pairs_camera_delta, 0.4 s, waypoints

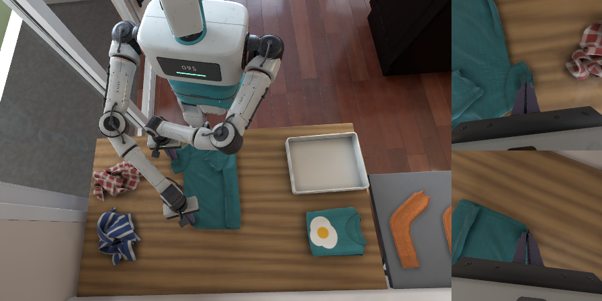R -149 300 1050, 14 57 81, -97 25 -1, 5. L -239 30 1125, 7 46 89, -100 5 5, 2. Base. Camera 1899, -7 -30 -95

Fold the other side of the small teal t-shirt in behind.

R: position x=+7 y=-4 z=-15 rotation rx=+0.0 ry=+0.1 rz=+0.0 grip=+2 | L: position x=+29 y=-17 z=-50 rotation rx=+1.6 ry=+0.2 rz=-0.2 grip=-2 | base forward=+0 left=+0 turn_left=+0.0
